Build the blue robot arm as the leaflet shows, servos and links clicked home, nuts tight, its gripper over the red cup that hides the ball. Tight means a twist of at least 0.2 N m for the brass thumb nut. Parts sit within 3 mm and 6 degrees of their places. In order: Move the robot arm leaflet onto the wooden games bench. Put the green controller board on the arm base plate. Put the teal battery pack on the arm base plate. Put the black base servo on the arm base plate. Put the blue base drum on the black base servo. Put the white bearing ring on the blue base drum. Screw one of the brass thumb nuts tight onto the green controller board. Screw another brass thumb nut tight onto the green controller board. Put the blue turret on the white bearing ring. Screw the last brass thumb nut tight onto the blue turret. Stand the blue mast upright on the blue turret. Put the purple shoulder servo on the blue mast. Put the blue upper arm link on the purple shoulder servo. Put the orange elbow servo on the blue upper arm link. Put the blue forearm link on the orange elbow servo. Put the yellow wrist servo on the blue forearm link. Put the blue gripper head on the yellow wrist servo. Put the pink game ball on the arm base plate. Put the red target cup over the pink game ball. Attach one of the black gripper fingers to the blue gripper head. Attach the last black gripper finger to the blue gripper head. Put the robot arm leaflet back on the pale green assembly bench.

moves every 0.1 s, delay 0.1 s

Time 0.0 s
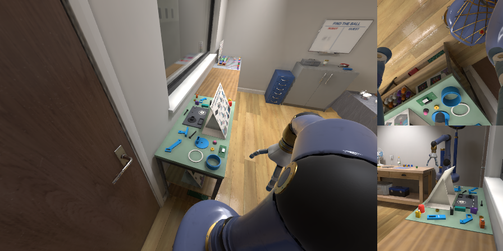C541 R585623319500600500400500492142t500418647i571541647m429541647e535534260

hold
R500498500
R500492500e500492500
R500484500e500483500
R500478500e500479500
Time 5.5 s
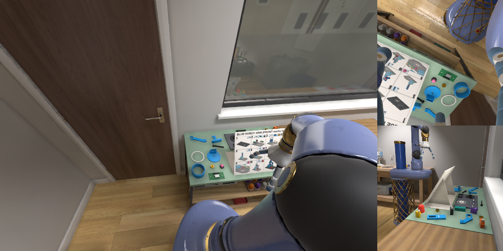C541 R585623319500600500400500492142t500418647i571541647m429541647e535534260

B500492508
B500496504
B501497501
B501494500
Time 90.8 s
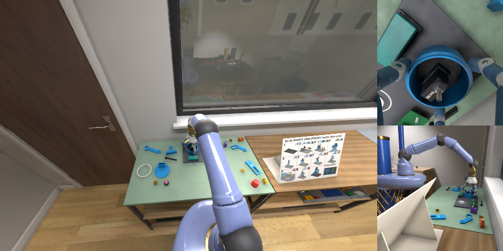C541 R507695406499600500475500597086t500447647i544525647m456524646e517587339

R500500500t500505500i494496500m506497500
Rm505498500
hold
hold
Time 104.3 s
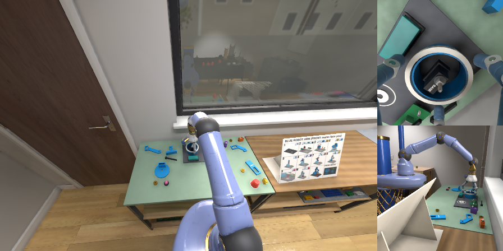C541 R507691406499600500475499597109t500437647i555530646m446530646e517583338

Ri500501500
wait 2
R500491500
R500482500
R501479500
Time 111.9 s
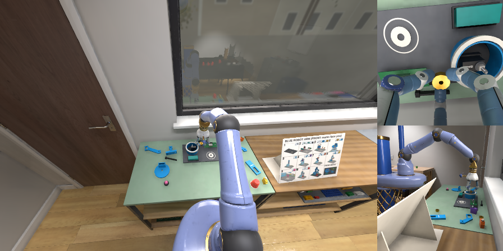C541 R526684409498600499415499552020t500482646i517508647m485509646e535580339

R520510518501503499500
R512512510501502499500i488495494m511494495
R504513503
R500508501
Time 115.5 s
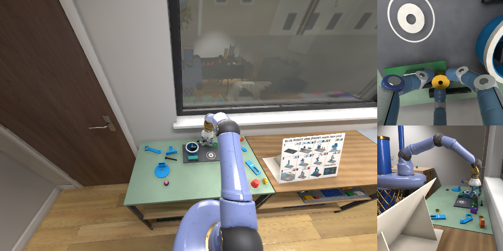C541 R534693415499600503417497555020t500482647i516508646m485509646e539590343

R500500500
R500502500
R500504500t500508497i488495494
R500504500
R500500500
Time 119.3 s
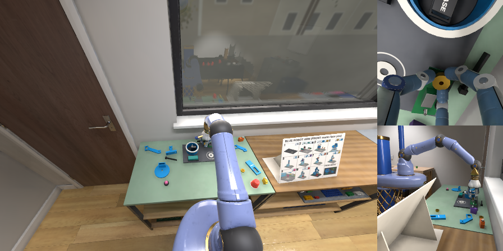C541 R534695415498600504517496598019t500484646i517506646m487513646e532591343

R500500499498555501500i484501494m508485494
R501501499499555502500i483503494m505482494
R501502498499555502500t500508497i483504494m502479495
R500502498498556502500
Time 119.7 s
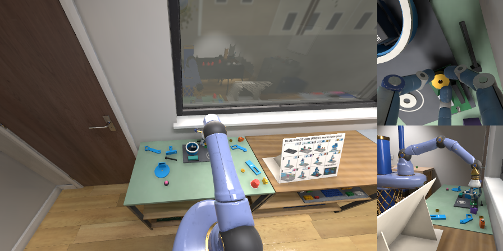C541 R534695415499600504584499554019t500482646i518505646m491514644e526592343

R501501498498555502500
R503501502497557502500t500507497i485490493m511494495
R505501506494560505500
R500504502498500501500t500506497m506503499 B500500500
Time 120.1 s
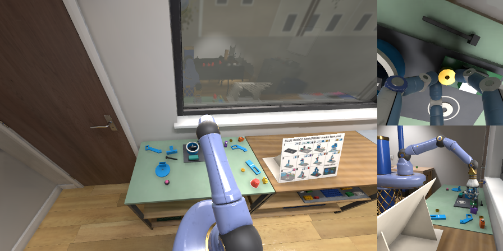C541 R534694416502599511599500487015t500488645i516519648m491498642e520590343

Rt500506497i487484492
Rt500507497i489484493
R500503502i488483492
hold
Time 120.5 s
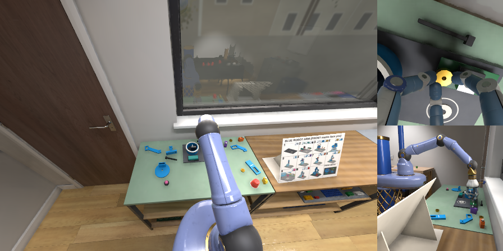C541 R533695414502599512599500487015t500486645i514518647m491497642e519588341

hold
R500502501
R500501500
R499501499
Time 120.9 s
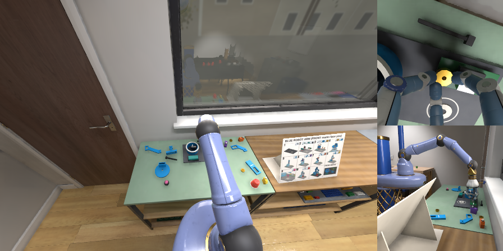C541 R533695414501599511599500487015t500486645i514518647m491498642e519588341

R499501498
R499499499t500503499i493492497m503502500
R499495499t500500499i499500500m499500500
R499493500t500499500i500501500
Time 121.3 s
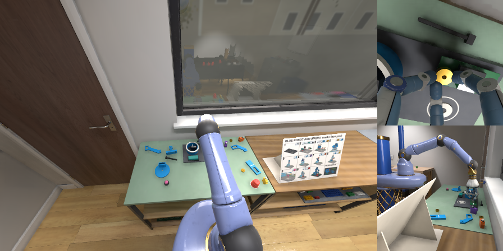C541 R533695413501599510599500486015t500486645i516518648m491498642e519588340

Rt500498500i500500499m498501500
Rt500497500i501500499m497501500
R500500500t500497500i502500499m497502500
Rt500495500i505498499m493507502
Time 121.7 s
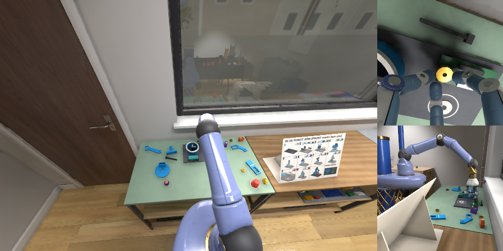C541 R533693414501599510599500486020t500483645i517520648m489499642e519587340

Rt500495501i505495499m492509503
Ri503495500m493509504
Rt500497501i501496500m496507503
Ri500496500
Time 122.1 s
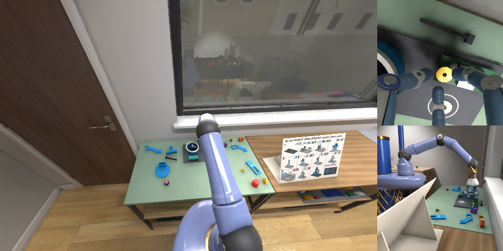C541 R533693414501599510599500487030t500478646i521516647m481508645e519587340

hold
Ri500496499m499501500
Rm499501500
R499499500i500496499
R499498500499500500500i500496500
R500499500498485499500
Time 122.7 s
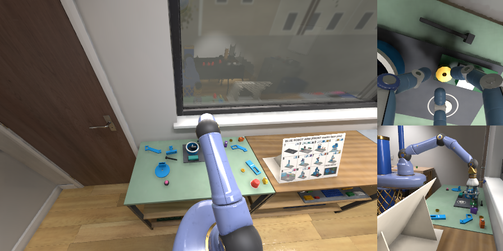C541 R533693413501600510599500487032t500477646i522512646m480511646e519587340

R500502501498464496500
R501502501498453495500i499501500
R499500501498450495500
R500500501498449496500i502500501
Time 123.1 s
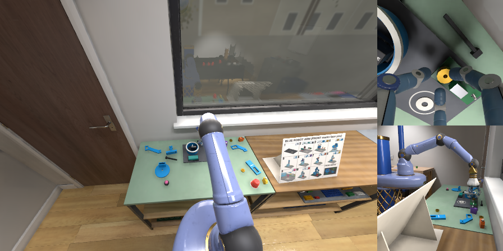C541 R533693414503600508592494539031t500477646i520512646m480512647e521587341

R500500501498449496500
R501499501498449496500i500500501
R500499501498449496500i499500500
R500500500499450496500
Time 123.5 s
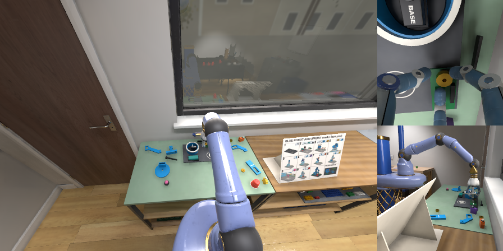C541 R533693414504600507537492592031t500477646i521512647m480512647e527587341

R501500500499449497500
R501499501498449497500
R500499501498449497500
R500500500498449497500
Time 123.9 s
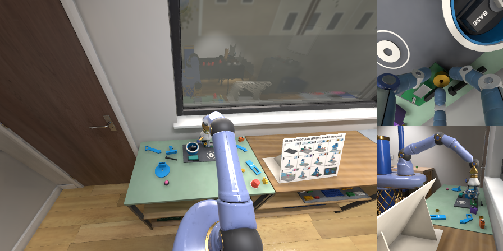C541 R534693414504600507462495592031t500477646i521512647m480512647e532586341

R501500501499450498500
R501499501499449498500
R500499501499449498500
R500500501499450498500
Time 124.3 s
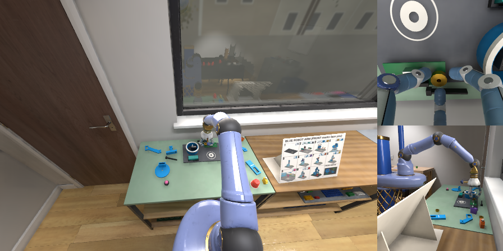C541 R534693415502600507408499539031t500477646i521512647m480512647e539587342

R500500501498450498500
R501500501498449498500
R501500501499449499500
R500500501499449500500
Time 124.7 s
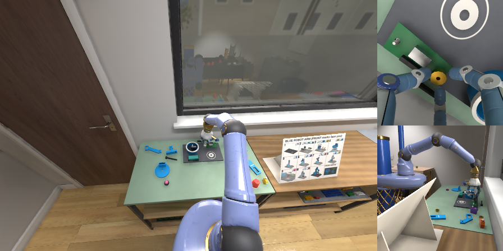C541 R534693415501600505407502464031t500477646i521512647m480512647e545590342

R500499501499450499500
R501499501499449499500
R501500500499450500500
R500502501499465500500
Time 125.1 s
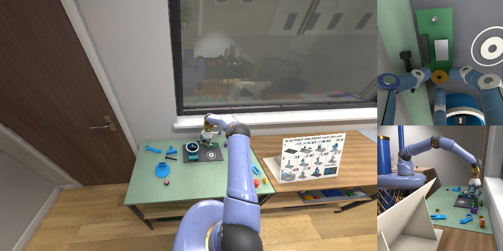C541 R534693415499600502458502409031t500477646i521512647m480512647e550593343

R500505500500485500500
R500504500
R500502500500500500500
R500500500
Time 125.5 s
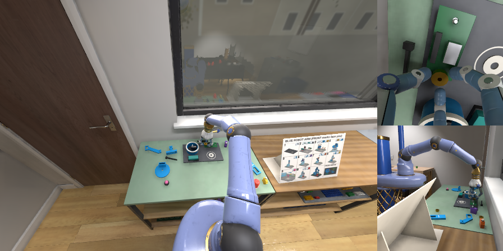C541 R534694416499600502479501402031t500477646i521512647m480512647e552596343

hold
Ri499499500m501500500
Rt500504500i495497500m504498500
hold
Rt500504500i495497500m504497500
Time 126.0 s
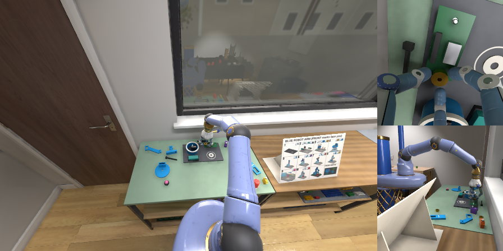C541 R534694416499600501479501402029t500478646i519511647m481511647e552596343

R500500500500501500500t500499500i499500500m504497500
R500500500500516500500t500499500m504497500
R499500500500537500500t500504499i495497498m503498499
R500500500500549500500t500508497i490494495m507496495
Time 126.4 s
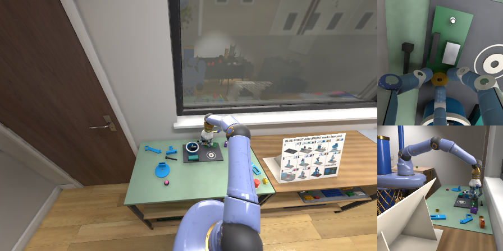C541 R534694416499600502470501405023t500479647i517510647m485509647e551596343

R500500500500552500500t500511496i486492493m511493493
R500500500500553500500m511492493
R500500499500553500500m510492494
R500500499500553500500i489493494
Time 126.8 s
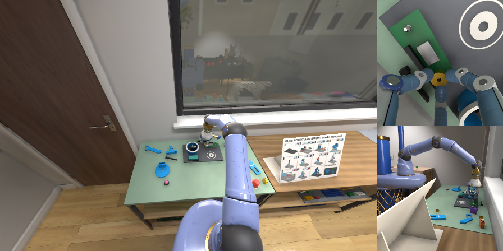C541 R534694416500600503412501453019t500481646i514509646m486509646e547593343

R500500499500553500500
R500500499500553500500
R500500499500553500500
R500500499500553500500
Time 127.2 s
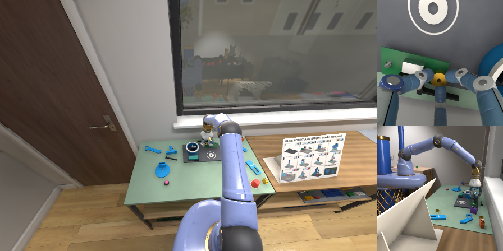C541 R534694416502600503405501530019t500481646i513509646m486509646e541592343

R500500498500553500500
R500500498500552500500
R500500498500553501500
R500500498500553501500
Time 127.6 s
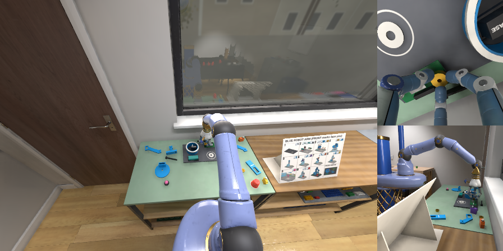C541 R534694416504600502455500589019t500482646i513510646m485510646e535592343

R500500498500553500500
R499500498499553500500
R499501498500553500500
R499501498500552500500i489490494m510490494
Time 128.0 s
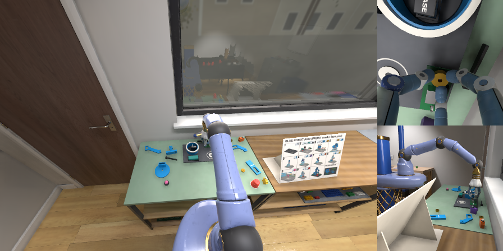C541 R534694416503600500534499594019t500482646i514510646m486510646e530593344

R499500498500553501500
R499501499500553501500
R499501498500553500500
R499501499500553500500
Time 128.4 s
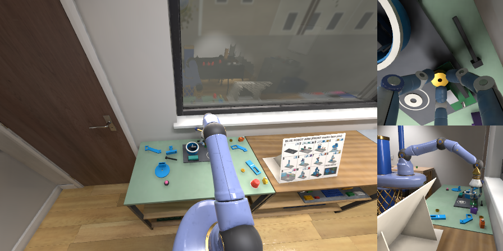C541 R534694416502600499591499542019t500482646i515510647m486510646e526595344

R500500502497556502500i486489492m509491494
R503501507494560505500i480486490m506496496
R502503504499500500500m502500500 B500500500
R500503501499501500500i481489491 B500500500
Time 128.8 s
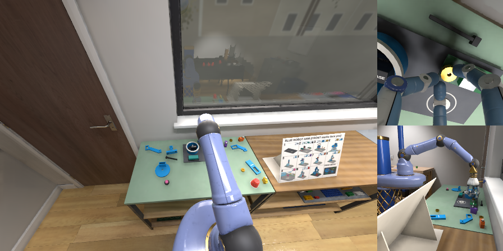C541 R531692415504600507600496498011t500490643i521512649m495503641e519588341

Rt500502500i493496497m503499500
Ri495498498m504498498
Rt500503499i495498498m505498498
Rt500503499i494497498
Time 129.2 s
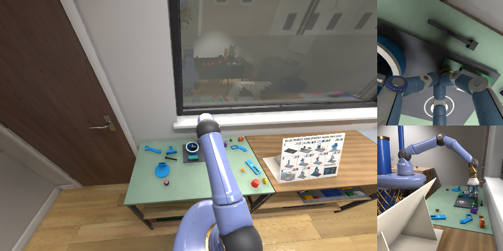C541 R532693414505599510600495498000t500490643i506503642m494503642e519587340

R500498500t500501500i496499499m503499499
R500494500t500495501i504503501m496504501
R500493500t500488502i512508503m489508503
Rt500488502i514509503m487509503
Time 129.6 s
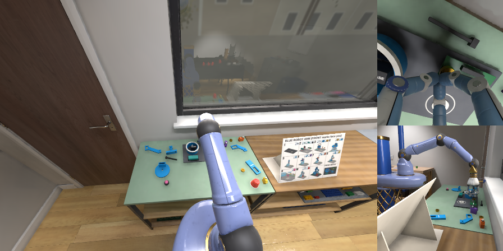C541 R532692414505600508600496498002t500489644i507503643m493503643e519587340

Rt500492502m490506503
Ri505503501
hold
R500500500
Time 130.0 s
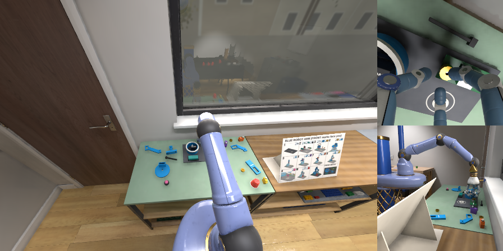C541 R532691414504600507600496497030t500477647i520511646m480512647e520587340

R500498500499500500500
R500499500498487499500
R500502501497466497500
R501503501497453496500
R501500500497449496500
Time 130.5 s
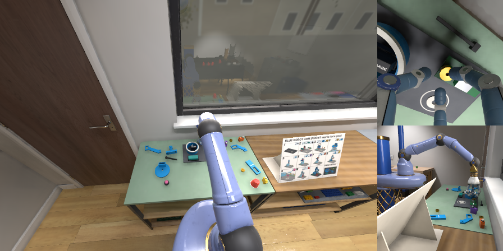C541 R532691414505600506598494521030t500477647i520511646m480512647e521587341

R501498500497449496500
R501499501497449497500
R500500501497449497500
R501499500498450497500
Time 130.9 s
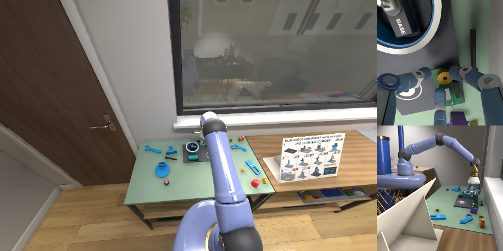C541 R532691414507600506554492584030t500477647i520511646m480512647e526587341

R501499500498449497500
R501499501497449497500
R501500501497450497500
R501500500498450498500
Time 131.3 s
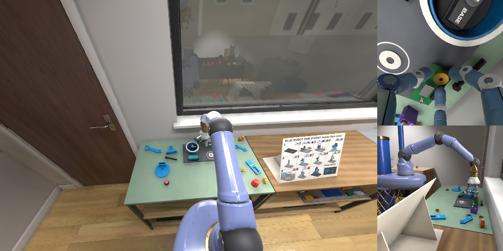C541 R533691415507600507471495596030t500477647i520511646m480512647e533586341

R501499500498449498500
R501499501498449498500
R501500501498449498500
R501500501498449499500
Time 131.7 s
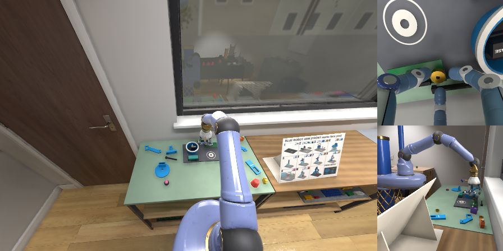C541 R533691415505600508418500557030t500477647i520511646m480512647e538586341

R501500500498449499500
R501499501498450499500
R501499501499449499500
R502500501499449499500
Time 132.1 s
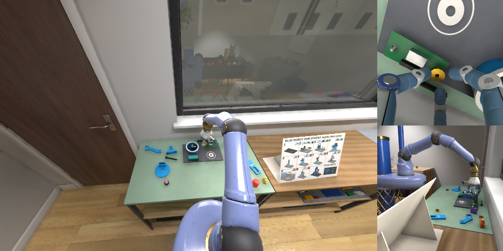C541 R533691415502600507402503483030t500477647i520511646m480512647e545588341

R501500501499450499500
R501500501499449499500
R501500500499449500500
R501500500499449500500
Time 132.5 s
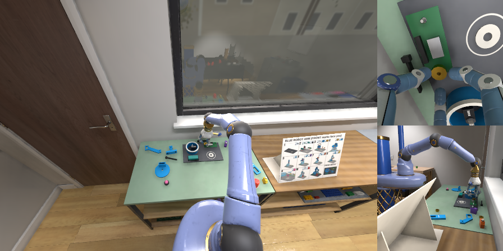C541 R533691416499600505441503419030t500477647i520511646m480512647e551591342

R501503501499463500500
R500510501500484500500
R500510500500496500500
R500505499
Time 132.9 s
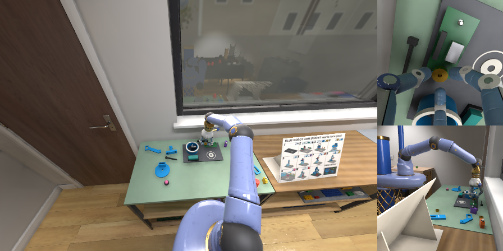C541 R534693416497600502491502400030t500477647i520511646m480512647e554596343

hold
hold
Rt500501500m501499500
Rt500505500i496498500m504497500
Rt500505500
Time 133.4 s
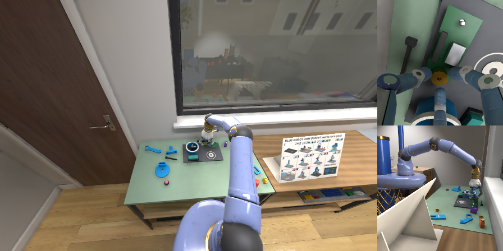C541 R534694416497600502491502400029t500477647i520511646m481511647e554597343

Rt500501500i496498500m505497500
Ri496498500m505498500
Rt500504499i498499499m502499499
Rt500508497i494497497m505497497
Rt500511495i490494494m509495494
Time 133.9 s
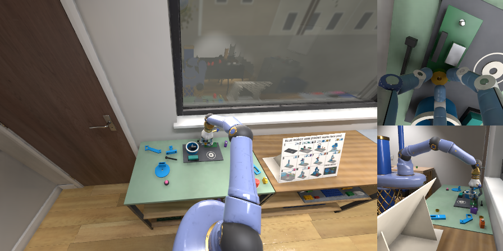C541 R534694416497600502491502400022t500479647i517510647m485508647e554597343

hold
R500500500500514500500t500510496i490494495m509495495
R500500499500536500500t500510496
R500500499500550500500t500506498i494497498m503498499
R500501499500554501500
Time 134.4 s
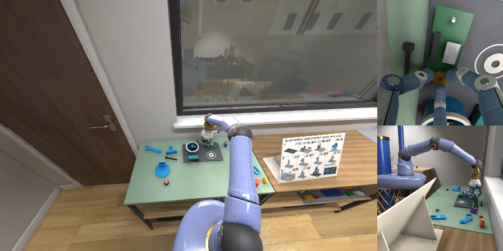C541 R534694416498600503466502406018t500481646i516509646m487507645e553596343

R500501499500554501500
R500501499500554500500
R499501499499553500500
R499502499499553500500
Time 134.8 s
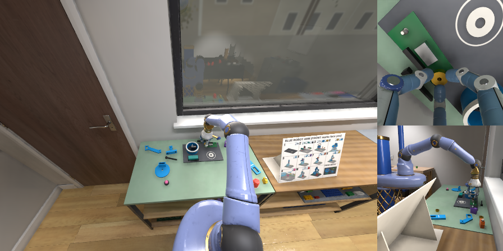C541 R534694416500600505408502460019t500481647i515509646m486508646e548592343

R500502499500554500500
R500502499500554500500
R500502499500554501500
R500502499500554501500i495497497m505495497
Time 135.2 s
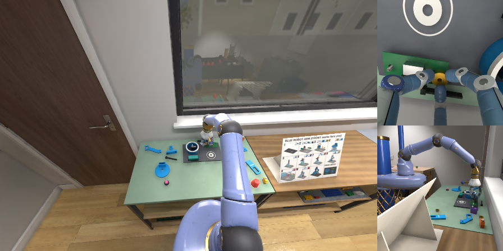C541 R534694416503600505408501539018t500482646i515508646m486509646e541590343

R500502499499554501500
R500502499499554500500
R500502499499554500500t500503499i495498498m505494498
R500503499500554500500i495499498
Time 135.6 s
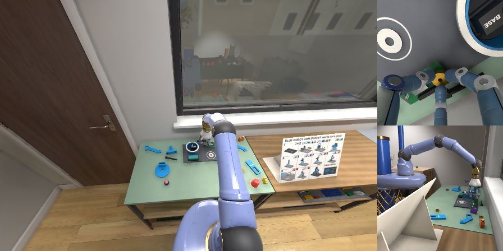C541 R534693416505600502475499597017t500483646i514508645m486510645e533592344

R500503499500555501500
R500503499500554501500m504493497
R500503499499553501500
R500503498499554500500i495499498
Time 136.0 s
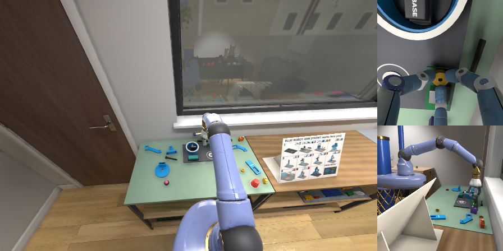C541 R534693416504600500544498590017t500484646i514508645m486509646e530593344

R500503498499554500500
R500503498500553501500i494499498
R500503498500553501500
R502503501499556501500t500502499i494495498m503497499
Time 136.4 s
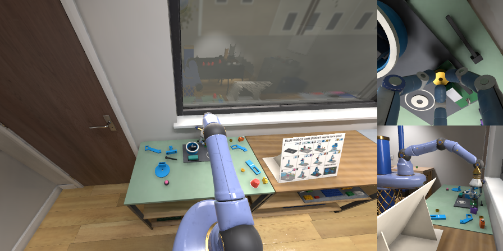C541 R533693416502600499595499531017t500485645i516511646m488508644e526595344

R505504506495559504500i489492496
R510507511494564507500t500502499i482490494m503501500
R505514493493504500500t500503499i487493495m503499499 B500500502
Rt500504498i493496497m504498498 B498501502
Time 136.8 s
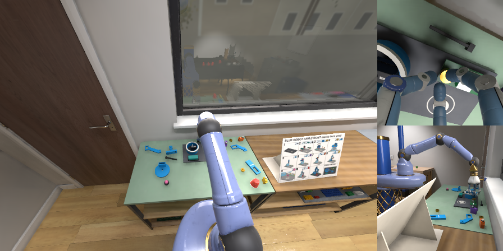C541 R531689416503599511600497495010t500487644i513507644m491505643e520585340

R497507496491500499500t500504499i494497498m505497498 B498501503
Rt500504499i495497498m505497498
hold
R500500500t500502499i497499498m503499498
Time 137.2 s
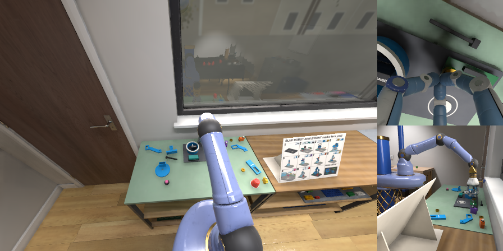C541 R531692414504600508600496495000t500491643i507504642m494503642e521587341

R500496500t500496501i503502501m497502501
R500494500t500489502i510507503m489507503
Rt500487503i513508504m486508504
Rt500490502
